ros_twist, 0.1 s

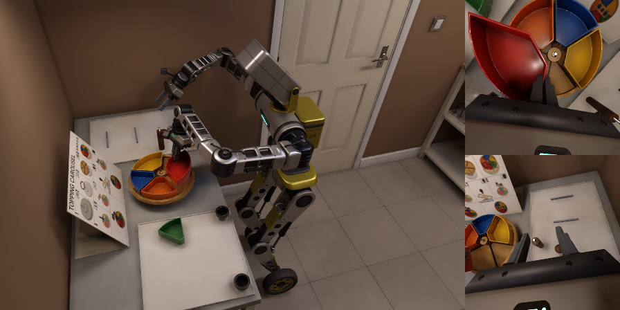R 512 -284 236, 71 9 -70, 13 -99 0, 52. L 490 -6 157, 25 13 -96, 46 -89 0, 3. Base. Camera 579 1116 1188, -21 -71 -68, -97 26 3

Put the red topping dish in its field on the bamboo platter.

right_twist: {linear: {x: 0.000, y: 0.000, z: 0.000}, angular: {x: 0.00, y: 0.00, z: 0.00}}
right_gripper: {position: 0.052}
left_twist: {linear: {x: 0.004, y: -0.069, z: -0.076}, angular: {x: 0.00, y: -0.02, z: 0.07}}
left_gripper: {position: 0.000}
cmd_vel: {linear: {x: 0.000, y: 0.000}, angular: {z: 0.00}}
